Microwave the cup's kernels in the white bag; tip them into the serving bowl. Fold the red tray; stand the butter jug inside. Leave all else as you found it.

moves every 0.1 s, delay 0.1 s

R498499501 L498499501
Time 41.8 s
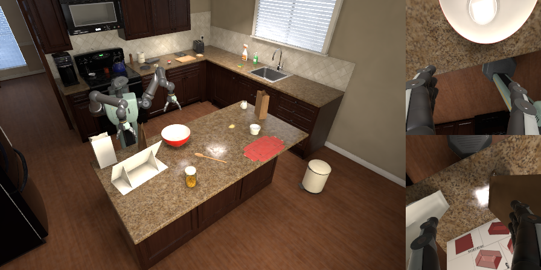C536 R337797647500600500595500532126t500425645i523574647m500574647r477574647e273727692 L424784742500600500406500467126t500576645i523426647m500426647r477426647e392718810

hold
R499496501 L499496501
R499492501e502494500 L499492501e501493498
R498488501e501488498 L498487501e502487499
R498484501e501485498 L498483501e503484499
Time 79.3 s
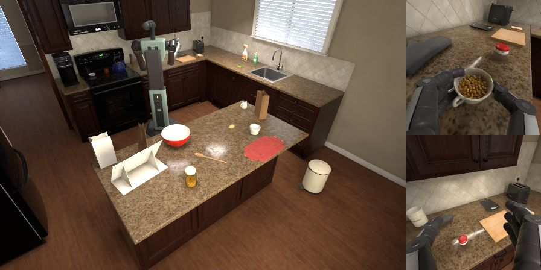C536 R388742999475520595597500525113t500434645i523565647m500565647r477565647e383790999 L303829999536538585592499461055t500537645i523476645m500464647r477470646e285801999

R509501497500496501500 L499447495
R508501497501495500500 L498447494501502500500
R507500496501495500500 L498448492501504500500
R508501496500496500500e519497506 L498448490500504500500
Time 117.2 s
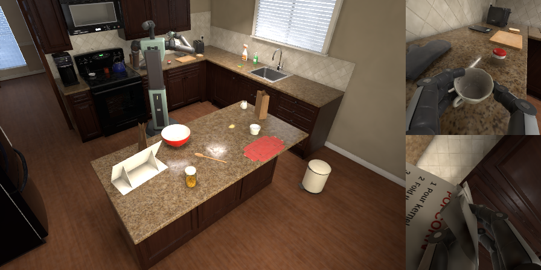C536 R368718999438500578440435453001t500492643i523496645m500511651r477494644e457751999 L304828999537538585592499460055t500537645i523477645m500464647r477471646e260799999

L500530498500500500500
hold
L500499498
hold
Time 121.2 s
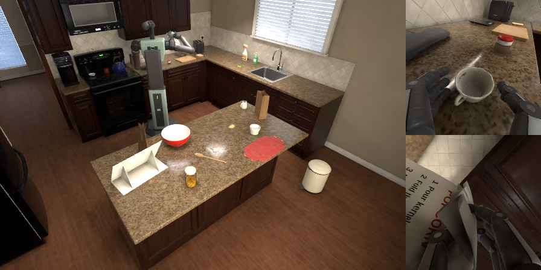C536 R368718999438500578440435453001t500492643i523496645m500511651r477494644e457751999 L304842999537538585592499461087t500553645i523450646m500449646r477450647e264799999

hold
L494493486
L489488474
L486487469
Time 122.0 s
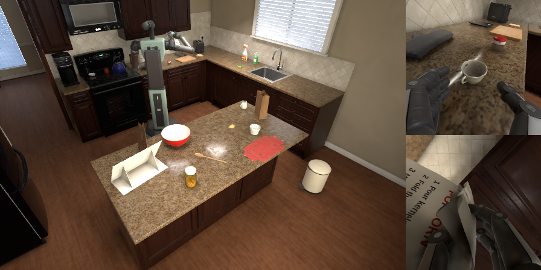C536 R368717999438500578440436452001t500492643i523496645m500511651r477494644e457751999 L298836999537538585592499461086t500552645i523450646m500449646r477450647e258802999

hold
hold
L496467492t500497500i500504500m500503500r500503500
L493436487501499500500t500493500i500507500m500507500r500506500e485498490
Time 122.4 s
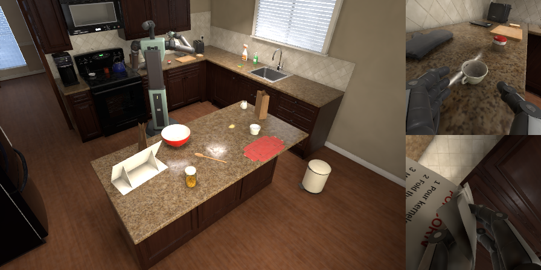C536 R368718999438500578440435453001t500492643i523496645m500511651r477494644e457751999 L298836999537538585592499461086t500552645i523450646m500449646r477450647e257802999

L489425487504497499500t500490500i500510500m500510500r500510500e485497491
L486426489507495499500t500490500i500511500m500511500r500511500e489498492
L483426491510494499500t500492500i500512500m500511500r500511500
L481427493513493499500t500494500i500512500m500512500r500511500
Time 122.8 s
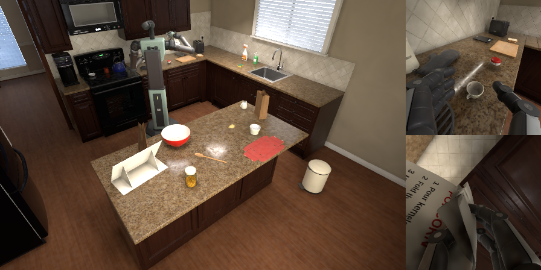C536 R368718999438500578440436452001t500492643i523497645m500511651r477494644e457751999 L293802999532531589594501466065t500543645i523461646m500460646r477460647e252801999

L481429494513492498500t500493500i500505500m500511500r500510500
L481429493513492498500t500491500i500505500m500505500r500505500
L480428493514492499500t500497500i500501500m500501500r500501500e500499507
L480429493514492499500t500497500i500504500m500502500r500502500e501499512
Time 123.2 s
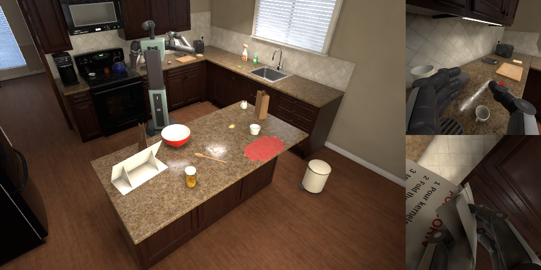C536 R368718999438500578440435452001t500493643i523497645m500511651r477494644e457751999 L285771999522512597597505477047t500535645i523469646m500470647r477470647e251801999

L481428494514492498500i500501500m500501500e504498517
L481428494513492498500t500495500i500502500m500502500e506497522
L481430494513492499500t500498500i500500501m500501500e507496526
L481430493513492499500t500496499i500503499m500503499r500503499e508495531
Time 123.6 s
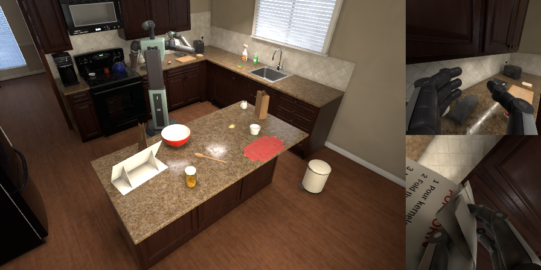C536 R368718999438500578440435453001t500493643i523496645m500511651r477494644e457751999 L277739999510492599599506490044t500533645i523471646m500471647r477471647e252800999

L481428493514492499500t500499500i500501500m500501500r500501500e509492535
L481429494514492499500t500498500r500501500e509488539
L481428494513491498500t500495499i500502500m500502500r500502500e510484542
L481429493513492498500t500500501i500499500m500499500r500499500e510480544
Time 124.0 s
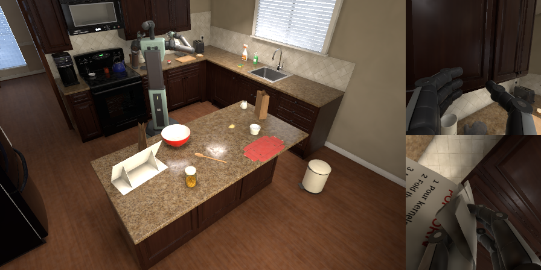C536 R368718999438500578440435453001t500493643i523496645m500511651r477494644e457751999 L268707999498472596600504503040t500531645i523472646m500473646r477473647e255797999

L482429493513492499500t500499500i500499500m500499500r500499500e510476545
L482433494513492499500i500499500
L489458496508495499500
L496486497
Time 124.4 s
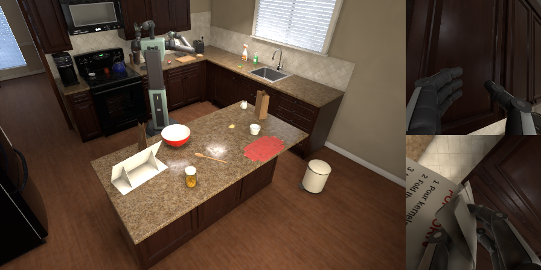C536 R368718999438500578440435453001t500493643i523496645m500511651r477494644e457751999 L261678999487455589599500515039t500530645i523472646m500472646r477472647e259787999

hold
hold
hold
L499500499
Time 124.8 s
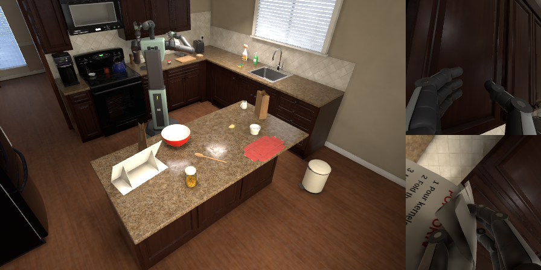C536 R368718999438500578440436452001t500493643i523497645m500511651r477494644e457751999 L260677999486455588599500516039t500529645i523472646m500472646r477472647e260785999

L499501499
hold
hold
hold
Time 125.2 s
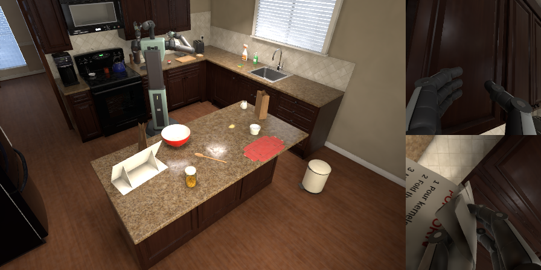C536 R368718999438500578440435453001t500493643i523496645m500511651r477494644e457751999 L260677999486455588599500516039t500529645i523472646m500472646r477472647e260785999

hold
B499497505
B498491514
B497484525
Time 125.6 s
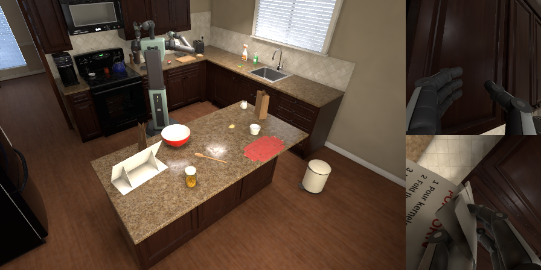C536 R367718999437500578441436452001t500493643i523496645m500511651r477494644e457751999 L259677999485455588599500517039t500529645i523472646m500472646r477472647e260785999

B496478534
B495472543
B494467551
B493461560
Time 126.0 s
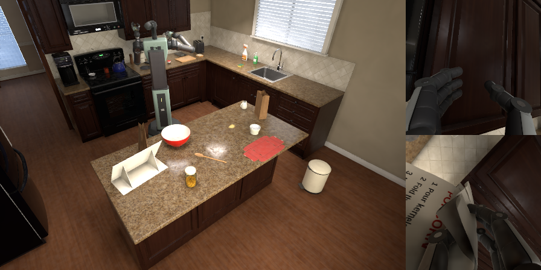C536 R357718999428500570446436445001t500493643i523496645m500511651r477494644e459751999 L253677999475455586596500528039t500529645i523472646m500472646r477472647e263785999

B493458565
B493455570
B493452575
B492450578
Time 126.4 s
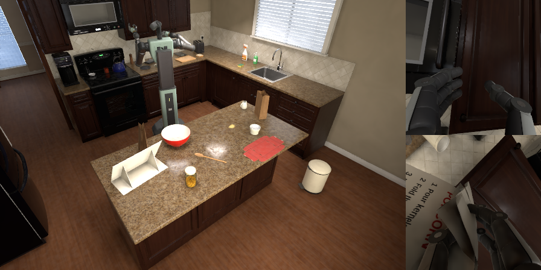C536 R338718999416500554459436436001t500493643i523496645m500511651r477494644e458751999 L245677999458455579588500547039t500529645i523472646m500472646r477472647e271785999

B492448580
L501499498 B492448580
B492449579
B493451576
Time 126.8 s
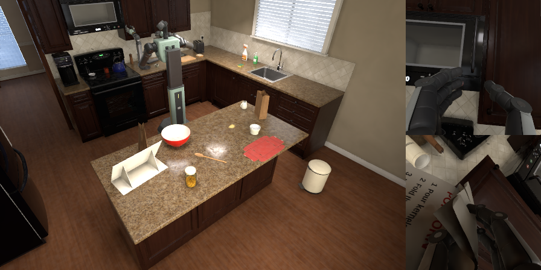C536 R317718999405500532476436428001t500493643i523496645m500511651r477494644e452751999 L241677999441455567575500567039t500529645i523472646m500472646r477472647e286785999

B493454571
B493457567
B494462560
B494465555
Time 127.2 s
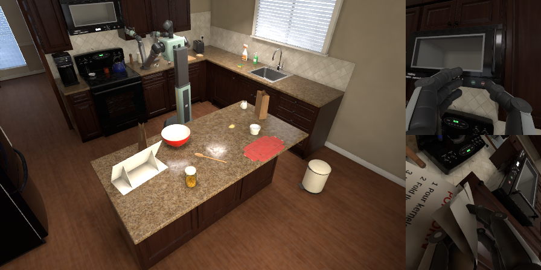C536 R300718999401500511491435424001t500493643i523495644m500511651r477494644e441751999 L243677999428455553559500581039t500529645i523472646m500472646r477472647e303785999

B494470547
B495476537
B497483527
B498489518
